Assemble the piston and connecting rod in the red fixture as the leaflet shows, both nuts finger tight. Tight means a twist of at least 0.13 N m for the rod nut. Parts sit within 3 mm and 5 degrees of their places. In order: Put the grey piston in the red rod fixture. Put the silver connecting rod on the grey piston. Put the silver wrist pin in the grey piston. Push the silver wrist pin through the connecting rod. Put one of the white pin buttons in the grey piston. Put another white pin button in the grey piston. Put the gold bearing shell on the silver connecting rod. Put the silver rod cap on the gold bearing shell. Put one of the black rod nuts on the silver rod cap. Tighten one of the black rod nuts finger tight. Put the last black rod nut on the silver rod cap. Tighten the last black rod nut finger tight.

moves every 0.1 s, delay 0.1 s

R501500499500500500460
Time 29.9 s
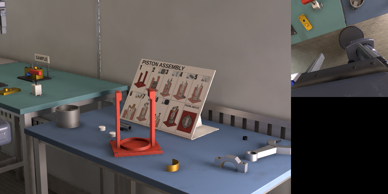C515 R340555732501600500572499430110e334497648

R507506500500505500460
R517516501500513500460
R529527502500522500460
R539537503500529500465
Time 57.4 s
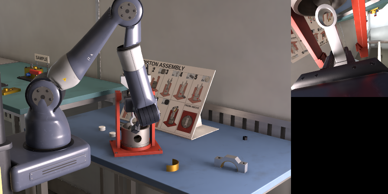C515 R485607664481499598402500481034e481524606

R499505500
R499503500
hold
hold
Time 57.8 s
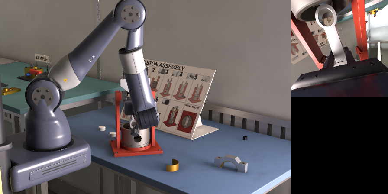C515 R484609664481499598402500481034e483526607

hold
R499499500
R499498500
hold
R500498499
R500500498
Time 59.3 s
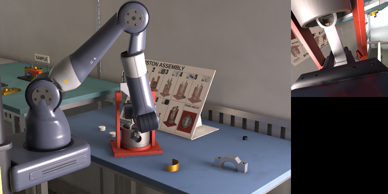C515 R484613664481500598402500481034e485529607

R499509500
R499509500
R499510500
R499509500
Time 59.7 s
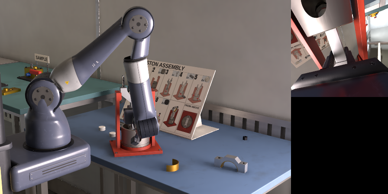C515 R484617664481500598402500481034e489533607

R499506500
hold
hold
R499499500
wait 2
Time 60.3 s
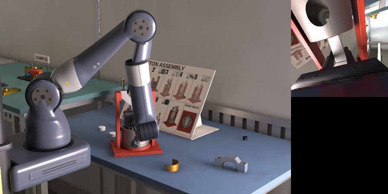C515 R484619664481500598402500481034e491536607

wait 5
R499500500500500500514
hold
hold
hold
hold
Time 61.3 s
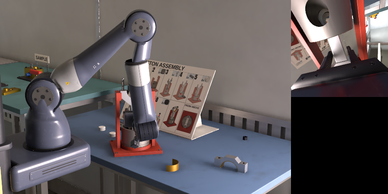C515 R484619664481500598402500481048e491536607

hold
R503497486
R506494471
R509487459
R506480457499497499496
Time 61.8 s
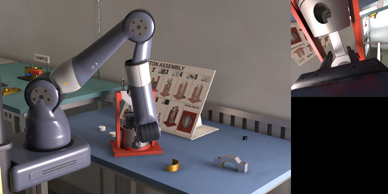C515 R486618656481500598402500481048e490535601

R491469463496485497500
R474463475491472494500
R465464486485467492500
R461468493480467490500
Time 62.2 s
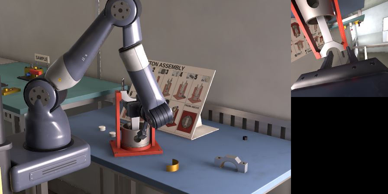C515 R480605642456511589411502455044e479522594

R461473497475471487500
R462478499472475484500
R466485503470480482500
R470489507469484480500
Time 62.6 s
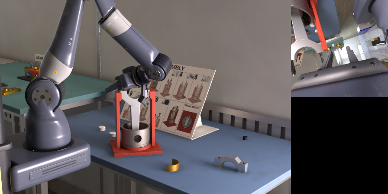C515 R464594641432551553435493424044e451504605

R473494512469489477500
R477500517470493476500
R482506522472496475500
R486511528475498474500
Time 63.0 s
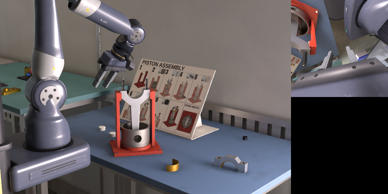C515 R453593647452587509442476422044e422497607

R491517537478500472500
R495524545479501471500
R500529549483501474500
R505533551487500477500
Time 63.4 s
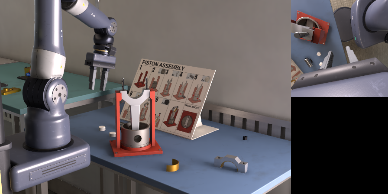C515 R450601663491597476432477430044e422497613

R509534550492500481500
R512535550494500484500
R515535548496499487500
R516536547498498490500
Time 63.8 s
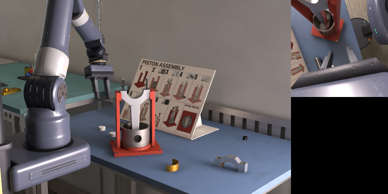C515 R455616686518591464428487432044e427506642

R518537546499498492500
R519537546500498493500
R520536544501499494500
R520534542501499495500
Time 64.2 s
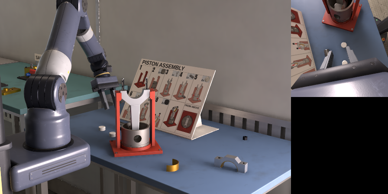C515 R463631707531588463429495430044e430522665

R517529535501499497500
R513522524502499498500
R509513513
hold
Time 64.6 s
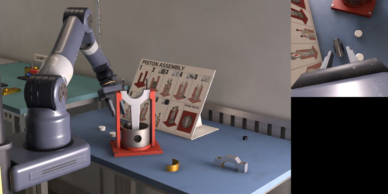C515 R469643722536587465430500429044e433538678

R502500498500500500500
hold
hold
hold
hold
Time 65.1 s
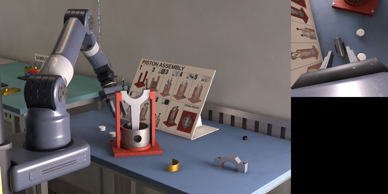C515 R470643722536587465430500429044e433539679

hold
R501500498
hold
R500499498
hold
R501503498
R503513497500499500500
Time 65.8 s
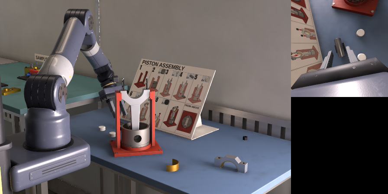C515 R470643722536587465430500429044e433539679

R504521496
R503523497
R501519499
R500510499
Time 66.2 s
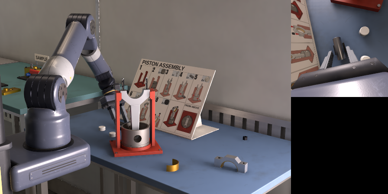C515 R471652721536586465430500428044e434543681

hold
hold
R500499499500500500460
R500499499500500500460
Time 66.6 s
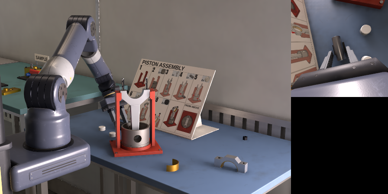C515 R471654721536587465430500428044e435545682

R500499499500500500460
R500499499501500500466
hold
hold
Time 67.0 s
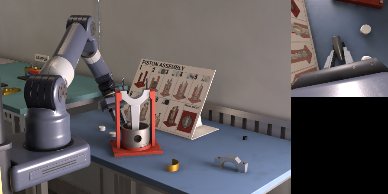C515 R471654721536587465430500428028e435545682

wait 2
R500484498
R500470495500502500500
R503464478500512500500
R507468459500523501500
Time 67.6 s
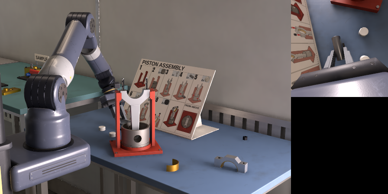C515 R471648720536587465430500429028e434541679

R509470446500530501500
R509474442500532500500
R507480451499528499500
R505486465498520500500
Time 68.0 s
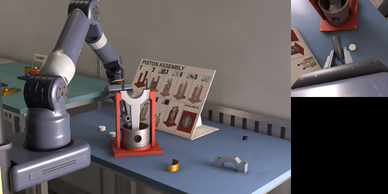C515 R474636700518587455407500462028e440528668

R502492482499510500500
hold
R500498499
R501499499499500500500
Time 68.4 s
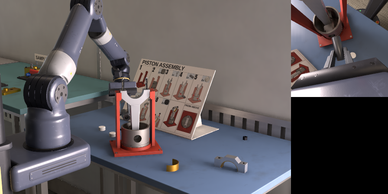C515 R475632691510587452402500480028e443524663

hold
hold
R506510495
R512521491500501500500
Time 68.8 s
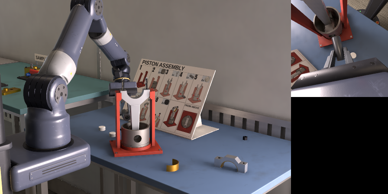C515 R475632691510587451402500480028e443524663

R514524490
R513520491
R508512492
R503503493
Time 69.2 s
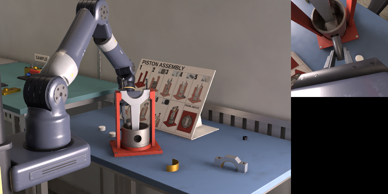C515 R481642687509587451402499481028e448529666

R501498495
R500498496
R500498497
R500498497
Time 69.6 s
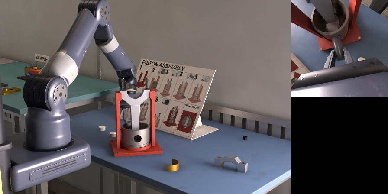C515 R482643685509587451402500481028e449529665

R501499495
R501499493
R502498489
R503498486
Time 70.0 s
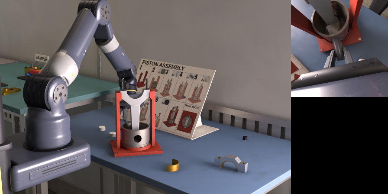C515 R482643683509587451402500481028e449529664

R503498485
R503499486
R502499489
R501498493
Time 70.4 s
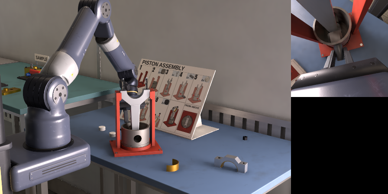C515 R483643678509587451402499481028e450526662

R501498496
hold
hold
hold
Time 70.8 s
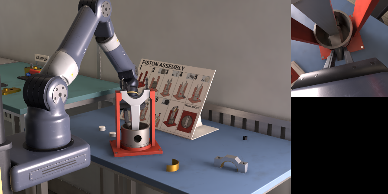C515 R483643676509587451402499481028e450526661

R500499499500500500511
hold
hold
R500499499
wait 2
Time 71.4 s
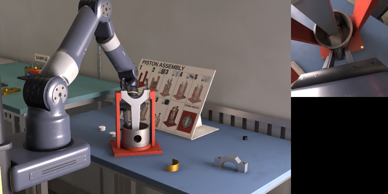C515 R483643676509587451402499481038e451526661

R498500506
R496502517
R495503524
R494503525
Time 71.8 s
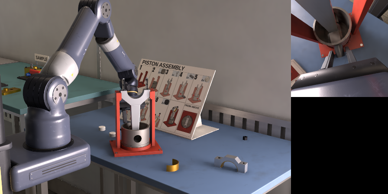C515 R483643679509587451402499481039e450527663

R496501518500500500467
hold
R500500499
R501500496
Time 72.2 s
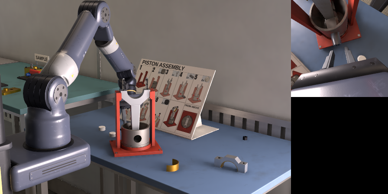C515 R481644687509586450402499481030e449531667

R501499495
R501499495
R501499494
R501499492
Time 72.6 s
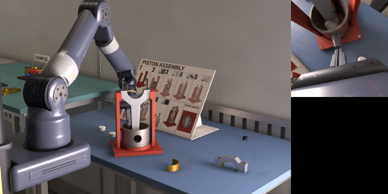C515 R482644686509586451402499481002e449531666

R502499489
R503499486
R503499484
R503499483
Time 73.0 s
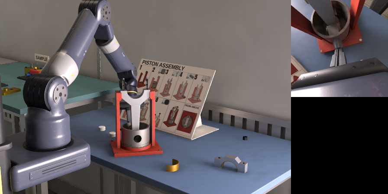C515 R482644682509586451402499481002e450529664

R503499483
R503499485
R502500488
hold
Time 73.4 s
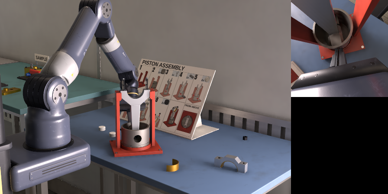C515 R484644675509587451402499481002e451526661

R500499498
hold
hold
R497497511
R494493524500500500540
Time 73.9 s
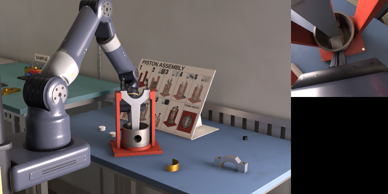C515 R484644674509586451402499481002e451526660

R491484532502499503540
R487478534504497508540
R482486529509493518533
R476499523514489527500
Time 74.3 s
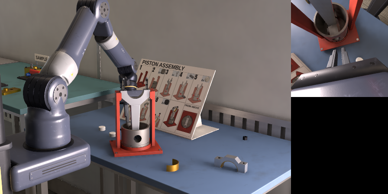C515 R480638687505588453402495479020e448526663

R475506520519486529500
R476507520522486528500
R476507521525487526500
R476507522527488524500
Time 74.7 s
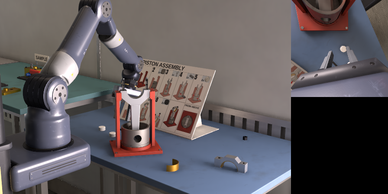C515 R470640697475594475417466456044e452526661

R476507524530489520500
R475507525533490517500
R473507526535492513500
R473506525534494509500
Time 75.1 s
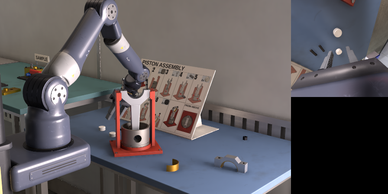C515 R459643708449586508438470428044e456528660

R477505520528497505500
R484504514520500501500
R492502506511501500500
hold
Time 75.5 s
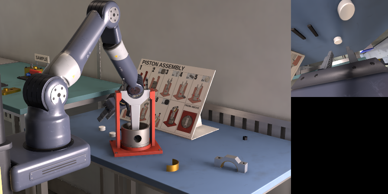C515 R450645718441572537444497417044e458531661

hold
hold
R497508498
R496516497
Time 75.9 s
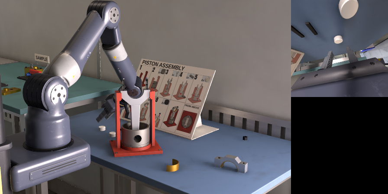C515 R449645718442571540444500417044e458531661

R496518497
R498515498
R499509498
hold
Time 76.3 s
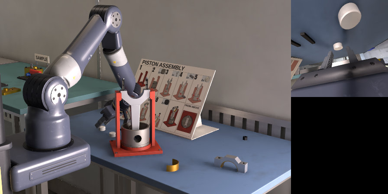C515 R448652717441571540444500417044e460535664

hold
R500499499500500500460
R500499499500500500460
R500499499500500500461
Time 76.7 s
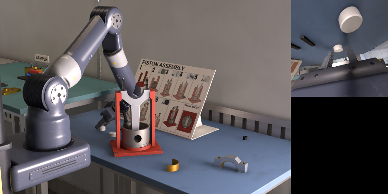C515 R448653717441571540444500417039e460536664

hold
hold
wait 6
R499499500
hold
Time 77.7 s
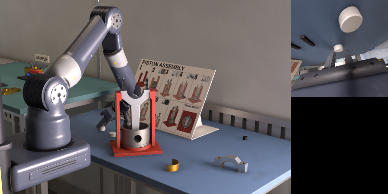C515 R448653717441571540444500417027e460536664

hold
hold
R501486498
R502473497497499500500
R507471488487499501500
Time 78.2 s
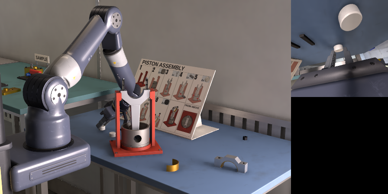C515 R448651717441571540444500417027e459534663

R514476479475499501500
R521485473467500498500
R524492470463502493500
R525495470462504488500
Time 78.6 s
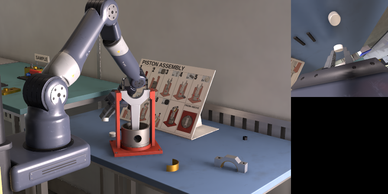C515 R453641710441579515444473421027e456528659

R525496471463505483500
R525497473466507478500
R525497474468508474500
R525497475472508472500
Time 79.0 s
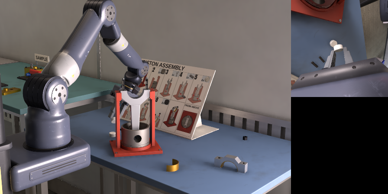C515 R464639697460588473429452449027e454529662

R524497477475507470500
R523496479478507467500
R521495481481506467500
R517495484486505472500
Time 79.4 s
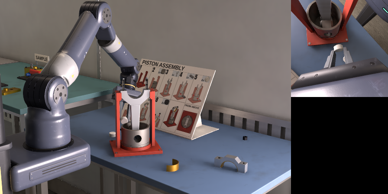C515 R475638688493582443407474474027e449532667

R511496489491503480500
R505498494496501489500
hold
hold
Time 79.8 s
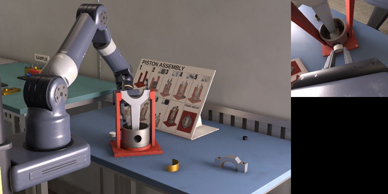C515 R480636683513571431402500481027e447534671

R503508494
R506516489
R507518488500501501500
R506515489
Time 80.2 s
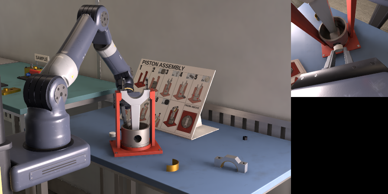C515 R481640681514571431402500481027e448536671

R504509492
R502502494
hold
R500499497
